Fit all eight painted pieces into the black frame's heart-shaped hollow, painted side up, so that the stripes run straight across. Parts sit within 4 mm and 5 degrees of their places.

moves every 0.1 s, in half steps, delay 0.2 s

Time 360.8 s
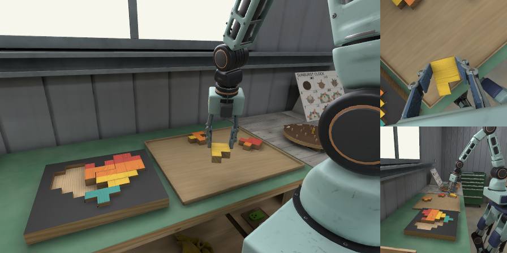C522 R523576411500597525600499502058e544439344

R377500460499430502500
R378500458499430502500
R380500459499432502500
R379502461499430502500e482522542
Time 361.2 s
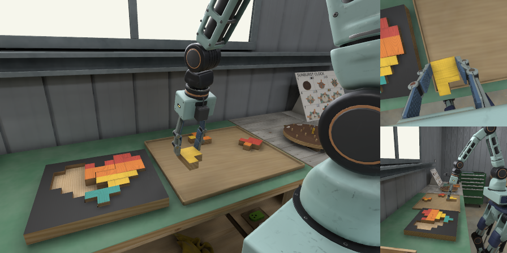C522 R496576402488597521585499553058e541440345

R380502459497430501500e478526549
R378500458499430502500e471532550
R378500458499430502500
R380504459499432502500
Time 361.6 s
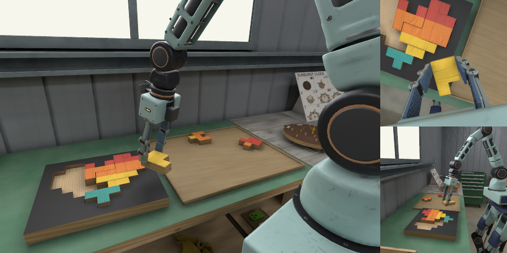C522 R470577392480597511546499589058e536444353

R382508460499432502500
R388514461499434502500
R401518465499442502500
R426524475502456501500
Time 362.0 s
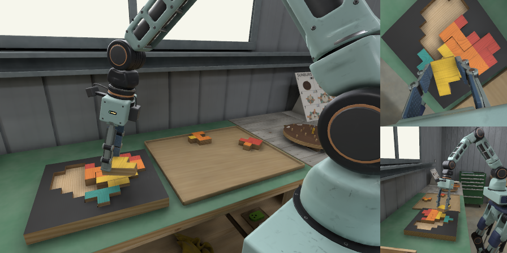C522 R444577383477597499495500600058e526454364

R448530483502470501500
R474530489501486503500
R494524499
R503514499
